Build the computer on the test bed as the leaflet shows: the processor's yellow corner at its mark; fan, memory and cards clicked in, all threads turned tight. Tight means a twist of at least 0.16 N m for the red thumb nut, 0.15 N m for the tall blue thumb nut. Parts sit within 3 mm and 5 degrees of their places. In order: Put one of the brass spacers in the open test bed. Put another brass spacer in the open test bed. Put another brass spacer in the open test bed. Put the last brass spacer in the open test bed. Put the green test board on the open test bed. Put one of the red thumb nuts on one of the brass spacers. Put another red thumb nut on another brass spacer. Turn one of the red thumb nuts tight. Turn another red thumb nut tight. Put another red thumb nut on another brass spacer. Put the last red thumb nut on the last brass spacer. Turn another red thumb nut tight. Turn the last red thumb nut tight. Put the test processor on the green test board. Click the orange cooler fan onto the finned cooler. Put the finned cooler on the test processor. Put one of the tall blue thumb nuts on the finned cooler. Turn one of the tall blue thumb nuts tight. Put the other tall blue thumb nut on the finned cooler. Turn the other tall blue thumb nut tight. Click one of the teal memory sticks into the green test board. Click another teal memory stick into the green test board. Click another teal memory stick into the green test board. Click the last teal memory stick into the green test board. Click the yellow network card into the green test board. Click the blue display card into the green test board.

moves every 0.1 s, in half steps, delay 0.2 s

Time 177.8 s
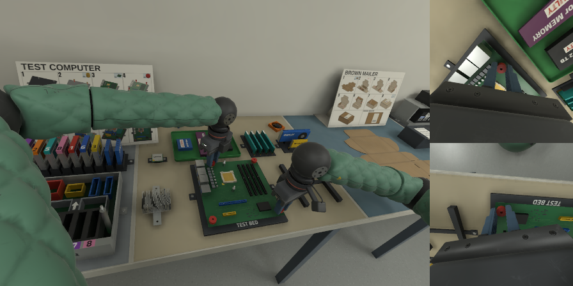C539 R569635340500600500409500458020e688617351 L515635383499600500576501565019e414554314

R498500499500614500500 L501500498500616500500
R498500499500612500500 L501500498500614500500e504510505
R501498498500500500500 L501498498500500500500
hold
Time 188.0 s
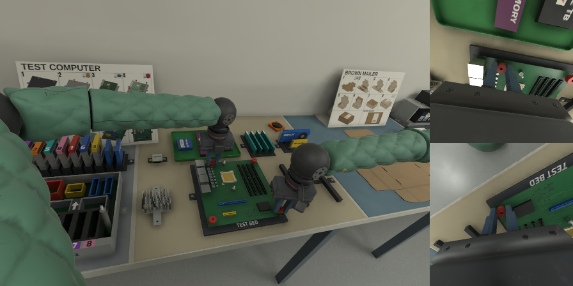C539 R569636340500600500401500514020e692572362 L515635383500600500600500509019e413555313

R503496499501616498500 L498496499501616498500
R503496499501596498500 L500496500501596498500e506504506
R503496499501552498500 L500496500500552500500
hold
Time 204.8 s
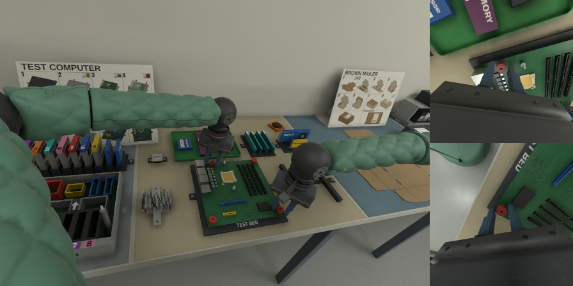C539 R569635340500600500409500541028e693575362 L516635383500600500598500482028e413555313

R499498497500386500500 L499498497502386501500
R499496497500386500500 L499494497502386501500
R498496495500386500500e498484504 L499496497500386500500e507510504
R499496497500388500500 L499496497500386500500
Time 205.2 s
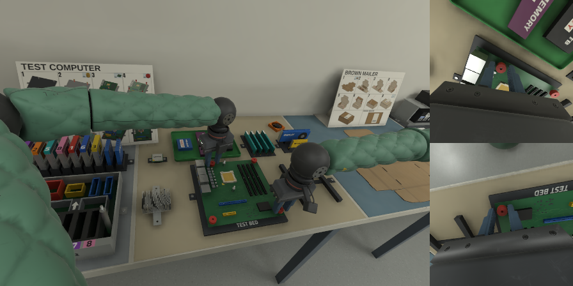C539 R569636341500600500407500463028e692571362 L516635383500600500581500558028e413555313

R498496499500386500500 L501496498500386500500e504502505
R498496499500386500500 L501498498500386500500
R499498497500386500500e501486503 L498498499500386500500
R501498498500388500500 L499498497500388500500
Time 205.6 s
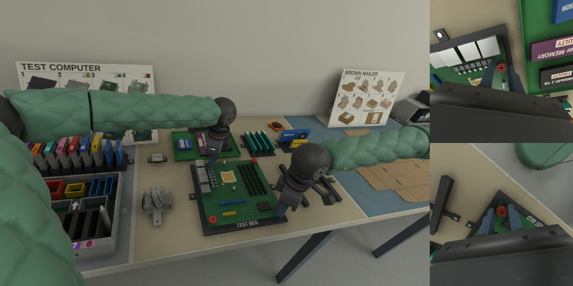C539 R569635340500600500463500407028e692568363 L516635383500600500514500599028e413556313

R499498497500386500500 L499496497500388500500
R499498497500388500500e499488502 L499498497500388500500e506508506
R499496497500386500500 L498496499500386500500
R501496498498388499500 L499496497500386500500
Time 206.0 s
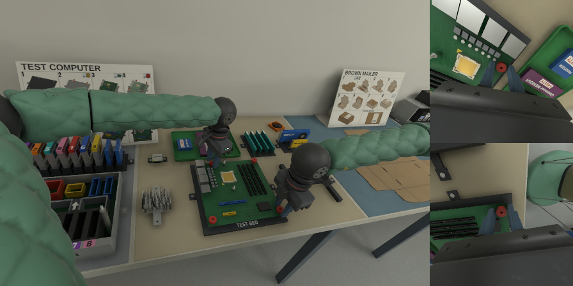C539 R569636340500600500542500409028e691566363 L516635383500600500438500578028e413556313

R499498497498386499500e496490503 L499498497500386500500e506510506
R498498499500386500500 L499498497502386501500
R498498499500388500500 L501496498502388501500e504506505
R501498498500386500500e499492502 L501498498500386500500
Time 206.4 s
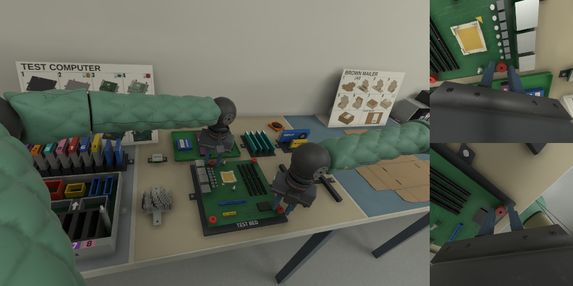C539 R569635340500600500595500468028e691562363 L516635383500600500400500508028e413557313

R501496498500388500483 L499496497500388500483
R499496497500412500500 L499496497500414500500
R497500496500458500500 L499500497500458500500
hold
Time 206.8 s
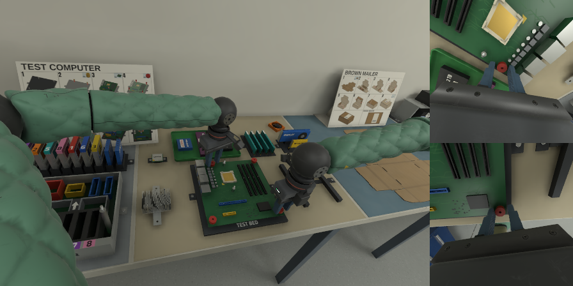C539 R569635341500600500588500547028e691559363 L516635383500600500425500434024e413556313

hold
R501500498500530500500e497500501 L501500498500530500500
R501500498500574500500 L501500498500574500500e504502505
R501500498500606500500 L501498498501606498500
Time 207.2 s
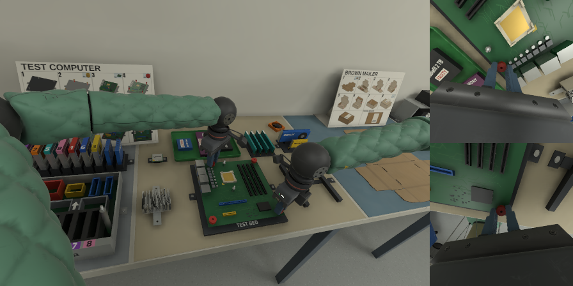C539 R569635340500600500578500563019e690559364 L515635383500600500439500421019e413557313

R503498499500614500500 L501498498500614500500e504502505
R503498499500616500500 L501498498500616500500
R503498499500614500500e501516498 L501498498500614500500e504502505
R503498499501616498500 L501498498500614500500
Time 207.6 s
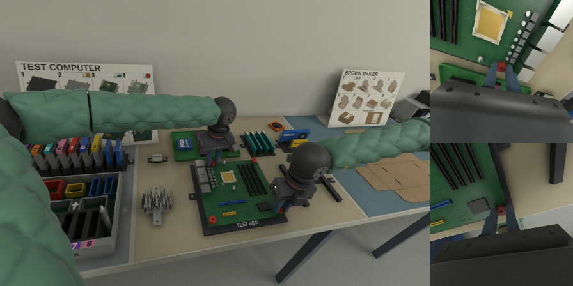C539 R569635340500600500600500504019e691561363 L515635383500600500404500473019e413556313

R503498499501616498500 L501498498500612500500e504502505
R503498499501616498500 L501498498500612500500
R503498499501618498500e501516498 L501498498500616500500e505504503
R503498499501616498500 L501498498500614500500
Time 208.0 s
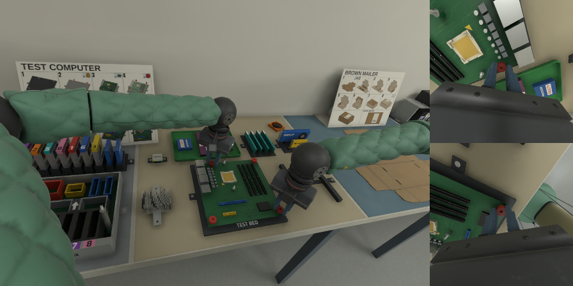C539 R569635340500600500572500431019e691564363 L516635383500600500414500551019e413556313

R503498499501608498500 L499498497500606500500e506502506
R503498499500596500500e499516497 L498498499500594500500
R503498499500588500500 L498498499500584500500
R504498497501584498500 L500498500500582500500
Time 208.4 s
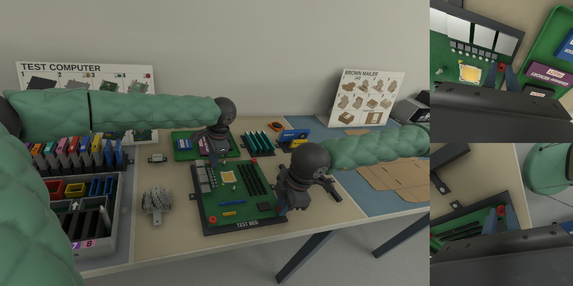C539 R569635340500600500500500400019e692567363 L516635383500600500478500597019e413555313

R504498497501584498500e500510500 L500498500500580500500
R504498497499586497500 L500498500500584500500
R504498497499584497500 L500498500502582501500e504500505
R502498496500584500500 L500498500502582501500
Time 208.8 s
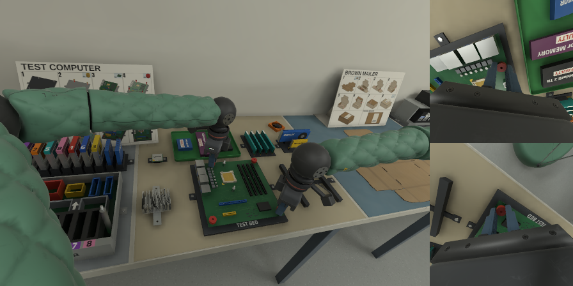C539 R569635340500600500443500418019e692569362 L516635383500600500537500593019e413556313

R502498496500586500500e501514498 L500498500502584501500
R502498496500586500500 L500498500500584500500
R502498496498574499500 L500498500500570500500
R501498498500468500500 L501498498500468500500e504504505
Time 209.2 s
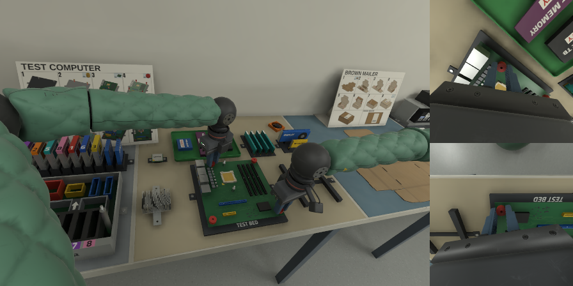C539 R569635340500600500407500462019e692572362 L516635383500600500582500558019e413555313

hold
hold
hold
hold
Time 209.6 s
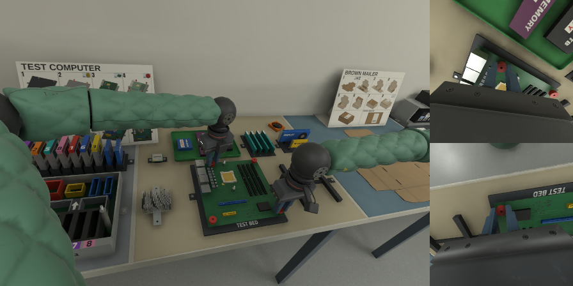C539 R569635340499600500406499466019e692572362 L515635383500600500584500554019e413555313

R501498498500512500500 L501498498500510500500
R501498498500524500500 L501498498500522500500
R501498498501530498500 L501498498500530500500
R501498498501530498500 L501498498500530500500
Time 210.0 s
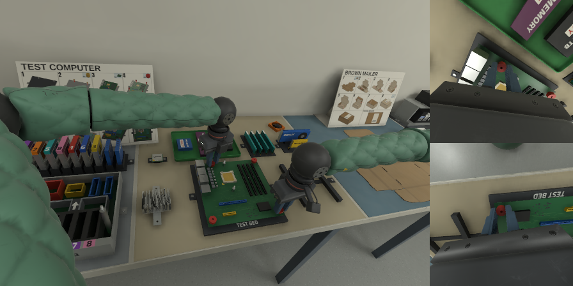C539 R569635340499600500406499466019e693572362 L516635383500600500584500554019e413555313

R501498498500520500500 L501498498500520500500
hold
hold
R501498498500504500510 L501498498502502501510
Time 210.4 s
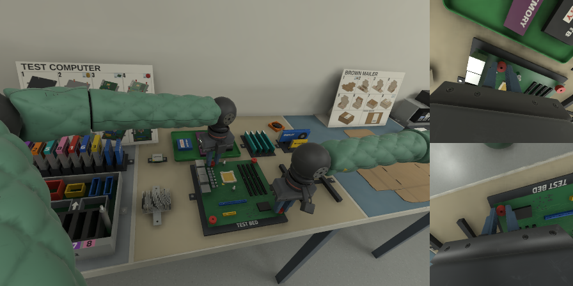C539 R569635340499600500402499482019e692573362 L516635383500600499592500539019e413555313

R501498498501504498509 L501498498500502500509
Re498494504
L499496497
R499496497500500500500
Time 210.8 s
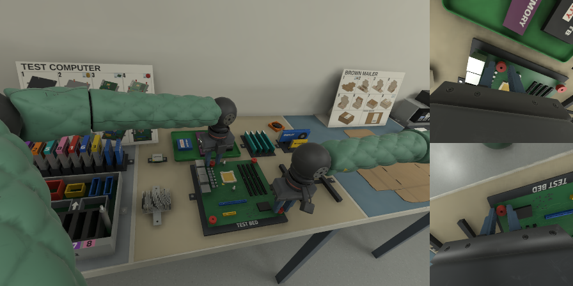C539 R569635340500600500401500483029e692573362 L516635383500600500592501539029e413555314

hold
R498494499 L498494499
R498480499 L498478499
R499460502500498500500 L494460499
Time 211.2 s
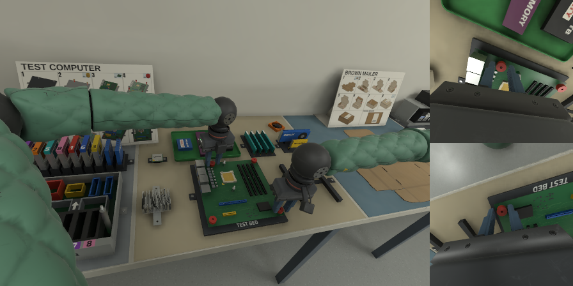C539 R569635340500600500401500483028e692572362 L516635383500600499592501538028e413555314

R504436518500490500500 L468444501503502499500
R511422540500480500500 L435440506503504499500e465478463
R516426568500468500500 L399450512500506500500e456484451
R523446589500458500540 L383472515500508500530e450494444
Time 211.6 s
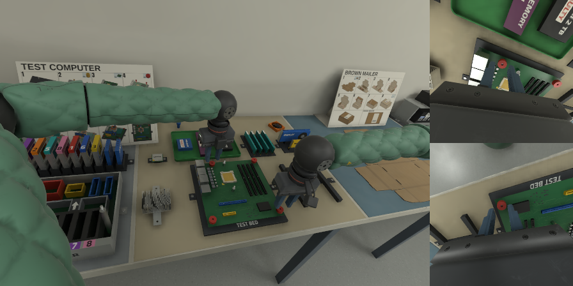C539 R569629342500600500402500481028e693569362 L513629383500600500593500538028e412553311

R527464607500450500540 L373490516500508500500e451504442
R530476618500444500540 L373500516500508500500e455512444
R531484621500442500526 L379514515500508500500e464520453
R532492619503442499500 L390526514500508500500e471524462
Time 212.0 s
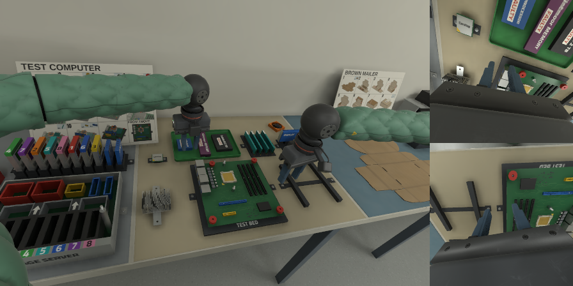C539 R574617360500600500411499454056e700562358 L491622386500600500594500533041e401549299

R534496620503442499500 L420536510502506501500e483524477
R532498619502442501500 L450542505501504503500
R531498621500442500500 L477538501
R533498622503442499500e478502516 L493526501
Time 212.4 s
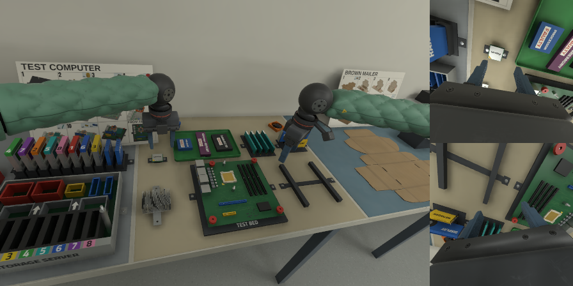C539 R580615385500600500438500422082e703560356 L468627389501600500596499528058e393553288

R533498622503442499500e474500518 L501512498
R533498622502440501500e471502521
R531498621502440501500e462504525
R531500621503442499500
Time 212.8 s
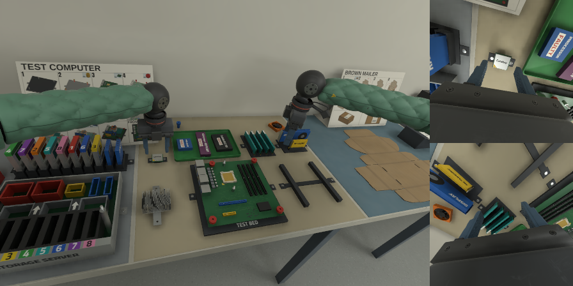C539 R586615411500600500475500403082e701560357 L465634390500600500596500527058e393556288

R530504622503442499500
R531512621503442499500
R529522615503444499500
R529534611503446499500
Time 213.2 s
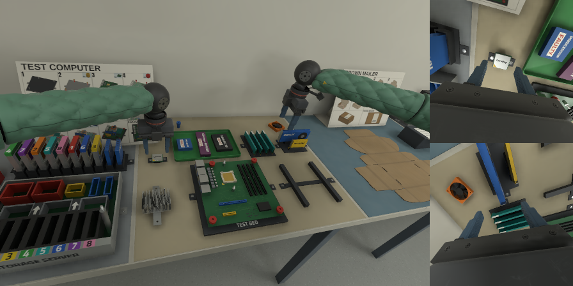C539 R593615437500600499516499401082e695561361 L465634389499600500596501527058e393555288

R522546591503456499500
R517554570503466499500
R511560544501478498500
R506558523501486498500
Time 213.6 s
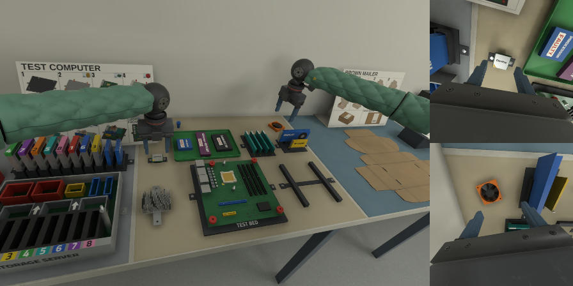C539 R598622460500600500551500414082e685564366 L465634389499600500596501527058e393555288

R502546510
R499528502502498501500
R498512499
hold
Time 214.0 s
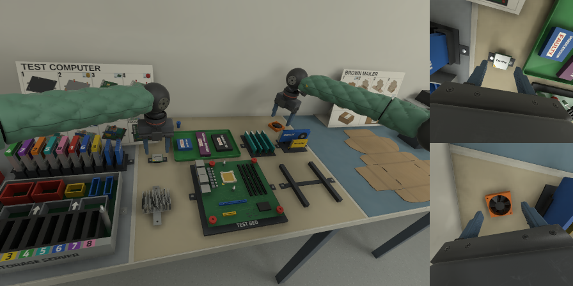C539 R600634467501600500560499420082e681569368 L465634389499600500596501527058e393555287

hold
hold
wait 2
R496510498500506500500e477506508 L500508500501502498500
R492522498500512500500 L500522500501504498500
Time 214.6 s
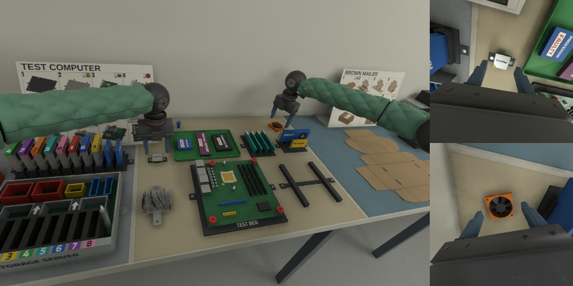C539 R600636467500600500561500420082e681570368 L465634389499600500596500527058e393555287

R494530499 L498530499500504500500
R498528499500504500500 L500530500500504500500
R501522498 L500520500
R501512498 L501510498
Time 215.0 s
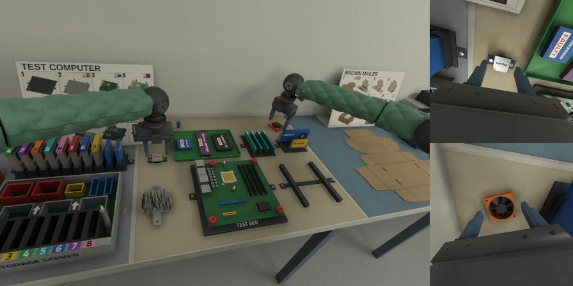C539 R599640467500600500556500417082e679570369 L465638390500600500597500525058e393557288

hold
hold
R499496497502500501472 L499498497500500500478
hold
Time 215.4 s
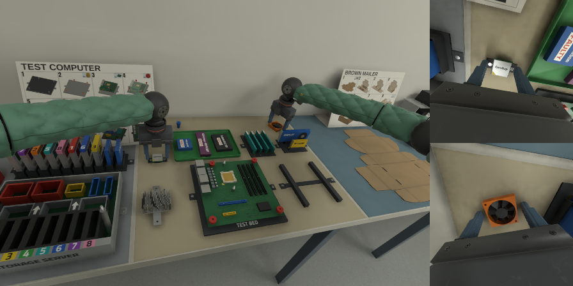C539 R599643467500600500556500417082e679572369 L465641390500600500597500524058e393559288

hold
hold
hold
hold
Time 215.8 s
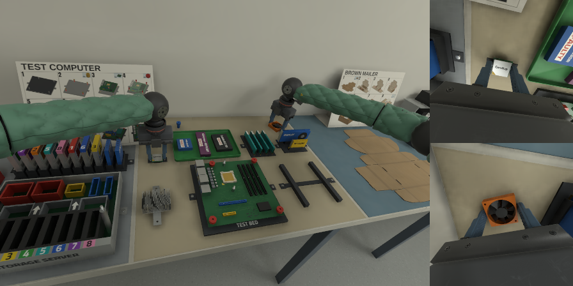C539 R599643467500600501556500417059e679572368 L465641390500600500597500524039e393559288

R501496498500500500494 L501496498500500500496
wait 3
R502480496 L502480496
R500460496e485502508 L506462497e509486514
R498432487e489478508 L525440491
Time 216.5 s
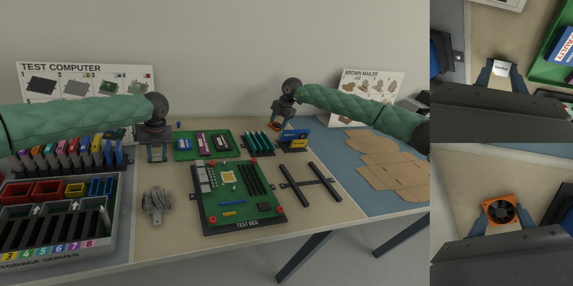C539 R599643467500600500556500417059e679572368 L465641390500600500597500524039e393559288

R493418476e492472507 L547430484
R487408461e502468501 L573434478
R482422445e505476498 L590450471e517490527
R476434426 L604468467498500499500e538496552
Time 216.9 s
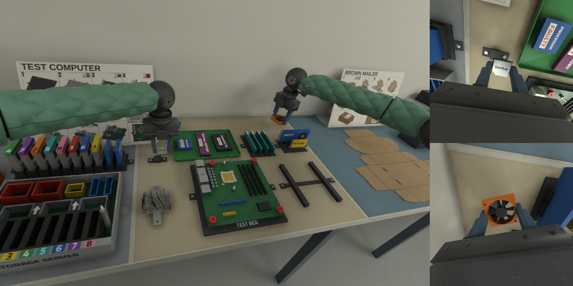C539 R598629464500600501556501417059e682567368 L471629388500600501597500524039e393554289

R468444411 L610478468e541498556
R463454399 L615484466e547492561
R464472393 L612494464
R465482400 L615494464
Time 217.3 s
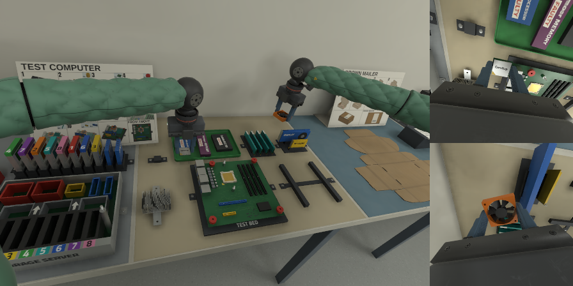C539 R593617448500600501556501417059e688561365 L493623382500600500597500524039e399550296

R471490414 L615498464498502499500
R477496438 L608510467e559508563
R484498458 L600524469e562514562
R492496477 L574536476e548524546
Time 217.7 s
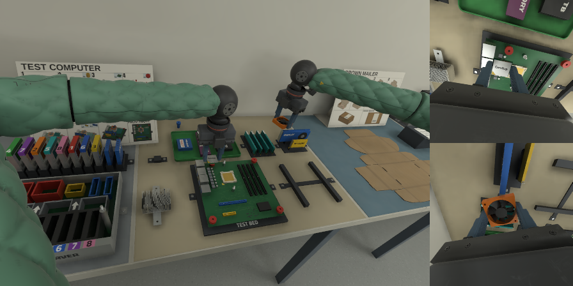C539 R586614429500600501556501417059e694559362 L516623375500600499597500523039e409550308

R496496491 L542542484e530532529
R497498496498500499500 L514536491e513532514
L504522497e509518509
L499514497
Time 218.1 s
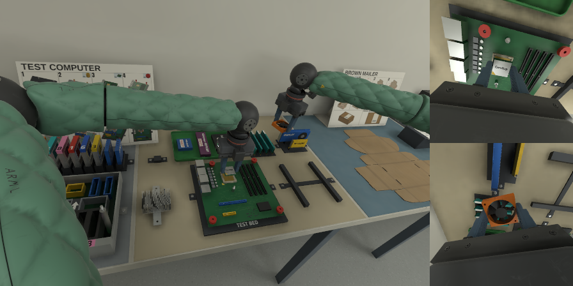C539 R585614426500600500556500417059e695561361 L530631371501600499597500523039e418553317

hold
hold
hold
hold
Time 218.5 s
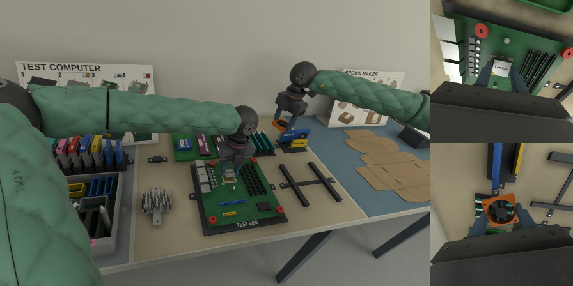C539 R585614426500600500556500417059e694560361 L530634371501600499597500523039e419554318

hold
R496496498 L496496498
R496496495 L495496497
hold
hold
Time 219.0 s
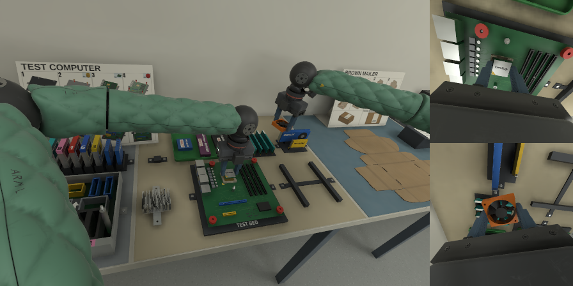C539 R585614426500600500556500417059e694560361 L530634372501600499597499523039e418554318

hold
L499498497
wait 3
L500498496501498498500
L500498491
L499500493
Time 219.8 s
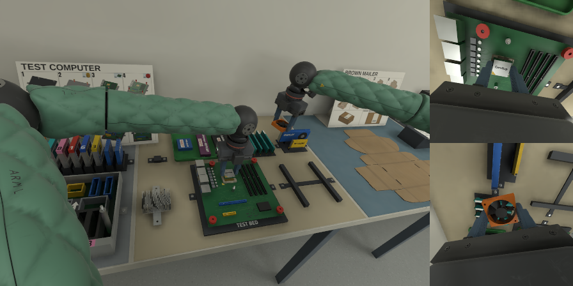C539 R585614425500600500556500417059e694560361 L530634371501600499597499523039e418554318

L500502496
L499504497
L499506497
L499506497
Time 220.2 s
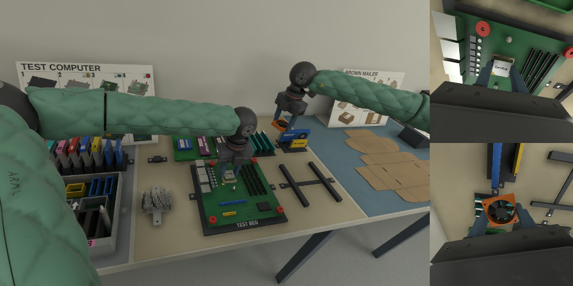C539 R585614425500600500556500417059e694560361 L530634371501600499597499524039e418555317

L499506497
L499504497
hold
hold
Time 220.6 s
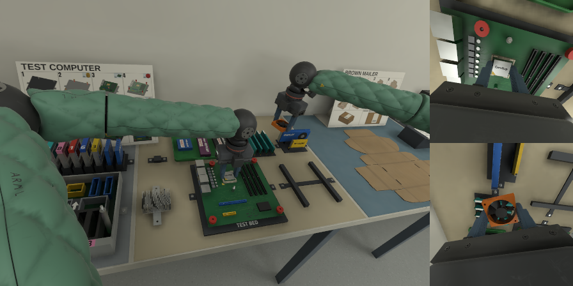C539 R585614425500600500556500417059e694560361 L530636371501600499597499524039e418556317

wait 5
L501498498500498500510
L501498498500498500509
hold
hold
hold
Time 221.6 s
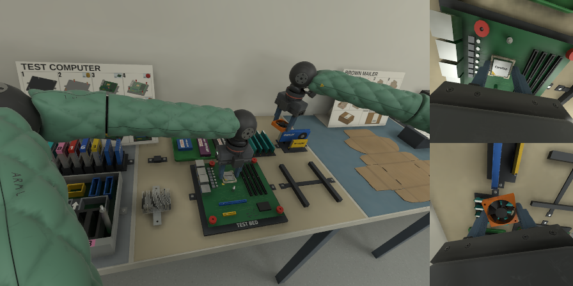C539 R585614425500600500556500417059e694560361 L530637371501600499597499525049e418556318

L497496496
L497488496
L497472496
L487452491
L465436481e470470471
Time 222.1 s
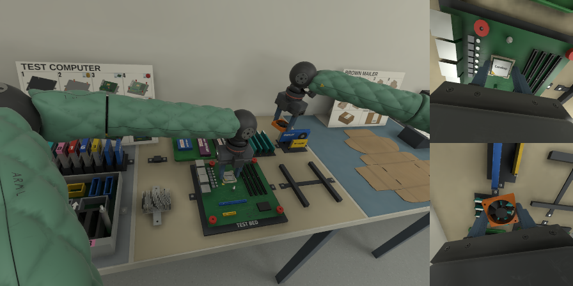C539 R585614425500600500556500417059e694560361 L530636370501600499597499525048e418556318

L438438467500502500540
L413456454500502500540
L398478446500500500540e422500416
R498498499 L391492444500500500539e425506410
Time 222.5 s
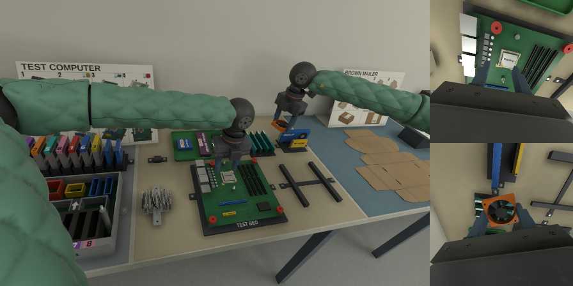C539 R585614425500600500556500417059e694561362 L524625367501600500597499524048e412550311

L391496444e430508406
L393500445499500502500e431508400
L393500445
L395500446501500503500
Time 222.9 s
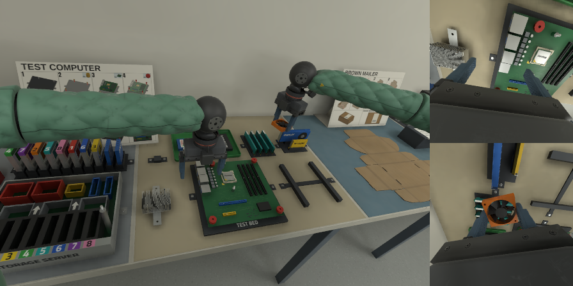C539 R585614425500600500556500417059e694560361 L503622356501600500597499524104e395549291

L406508450
L426518461
L454522476e483510459
L477522488e494510486
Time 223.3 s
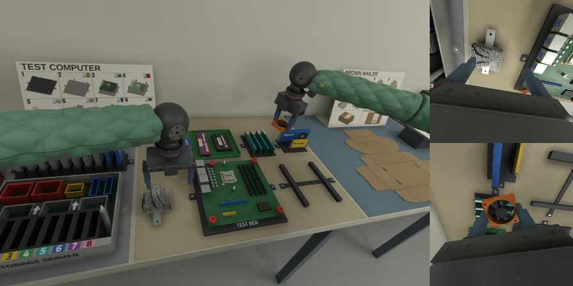C539 R585614425500600500556500417059e694560362 L481624345500600500597500524104e383552267

L492514494e500506500
L500506496
hold
hold
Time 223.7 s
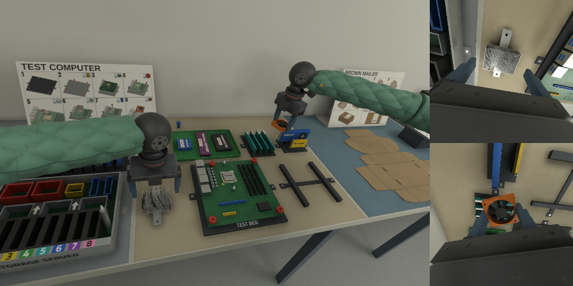C539 R584614426500600500556500417059e694561362 L474628341500600500597500524104e380554260

hold
hold
hold
L504496502
hold
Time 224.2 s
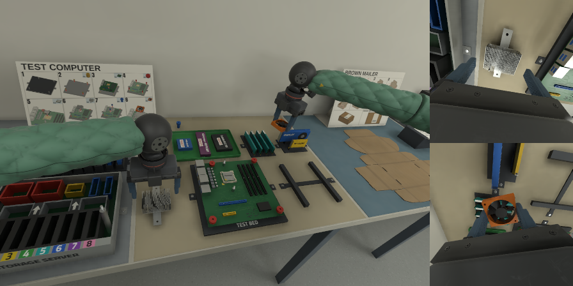C539 R584614425500600500556500417059e694561362 L474629341500600500597500524104e380554260

hold
hold
Re490496506 L501508498e504496514
L501520498
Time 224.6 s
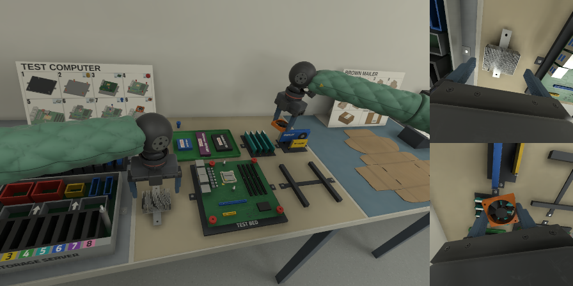C539 R584614426500600500556500417059e694561362 L475628342500600500597500524104e380554260

L500526500
L501528498
L502524501
L501522498
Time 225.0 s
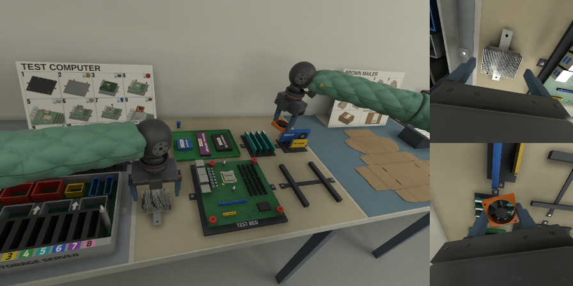C539 R585614425500600500556500417059e694560362 L475633342500600500597500524104e380554261

L501518498
L501510498
hold
hold
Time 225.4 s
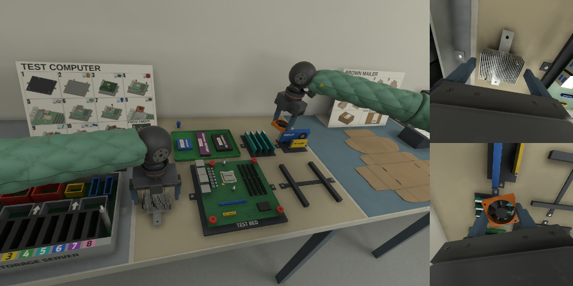C539 R584614426500600500556500417059e694560362 L475638342500600500597500524104e380557262

L501496498500500500472
hold
hold
L501498498
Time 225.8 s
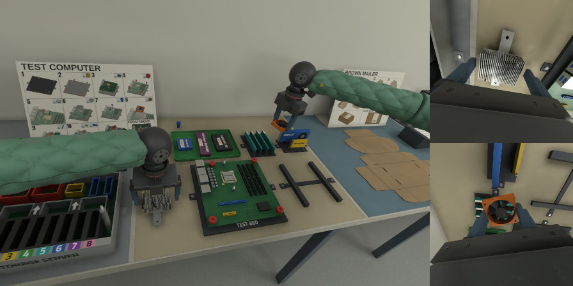C539 R584614426500600500556500417059e694560362 L475638342500600500597500524100e380557262

hold
hold
L501498498500500500495
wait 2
L503478499
L506456501
L520428509e510472524
L537414515e519462542
